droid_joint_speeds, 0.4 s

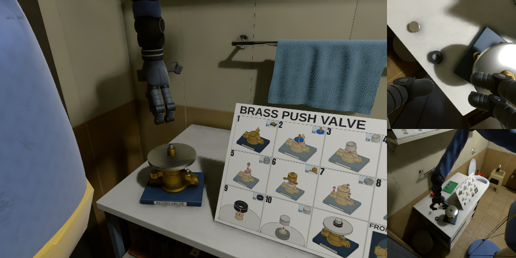R joints 109 1 -133 101 -46 11 -39, 686 93 988, -1 0 -100, -70 -72 1, 47, tips 0 -36 160, 15 34 161, -15 34 161. Torso joints 873. Camera 69 -281 1276, 84 36 -42, 37 -93 -4

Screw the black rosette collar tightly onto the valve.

[0.15, -0.21, -0.25, -0.08, 0.32, 0.16, -1.52, 0.67, 0.000, 0.000, 0.000, 0.000, 0.000, 0.000, 0.000, 0.000, 0.000, -0.006]
